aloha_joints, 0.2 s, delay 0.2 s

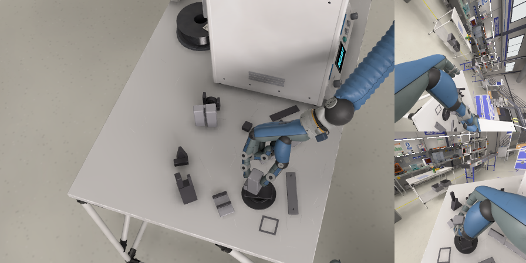R joints 95 39 65 101 34 33 -51, 797 -71 1137, 16 63 -76, 97 -25 0, 16, tips 27 44 197, 29 100 200, 11 72 101, -18 69 90. L joints 141 61 6 141 -34 51 62, 615 261 1323, 59 -81 3, -75 -53 40, 154, tips 26 17 196, 37 -167 198, 7 -168 200, -22 -169 194. Torso joints 480. Camera 669 531 2386, 24 -48 -85, -94 -32 -9
[2.462, 1.068, 0.101, 2.469, -0.592, 0.894, 1.083, 1.00, 0.026, 0.017, 0.196, 0.037, -0.167, 0.198, 0.007, -0.168, 0.200, -0.022, -0.169, 0.194, 1.660, 0.688, 1.131, 1.768, 0.585, 0.582, -0.898, 0.11, 0.027, 0.044, 0.197, 0.029, 0.100, 0.200, 0.011, 0.072, 0.101, -0.018, 0.069, 0.090, 0.480]

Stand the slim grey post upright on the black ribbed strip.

[2.461, 1.067, 0.101, 2.469, -0.592, 0.894, 1.083, 1.00, 0.026, 0.017, 0.196, 0.037, -0.167, 0.199, 0.007, -0.168, 0.200, -0.022, -0.169, 0.194, 1.630, 0.677, 1.141, 1.766, 0.560, 0.634, -0.846, 0.01, 0.028, 0.055, 0.195, 0.031, 0.089, 0.196, 0.011, 0.072, 0.101, -0.018, 0.069, 0.090, 0.480]
